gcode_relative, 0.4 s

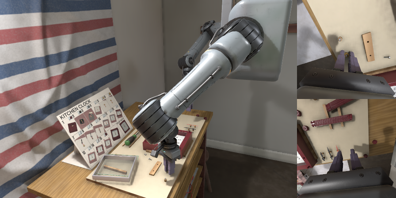R 325 -270 116, 0 0 -100, -3 -100 0, 26. L 281 214 35, 0 0 -100, 86 -51 0, 17. Base. Camera -9 960 697, 41 -83 -37, -90 -42 -6

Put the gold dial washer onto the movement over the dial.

T2 G91 G1 X0.2 Y0.1 Z6.7 A0.0 B0.0 C0.0 S0.0
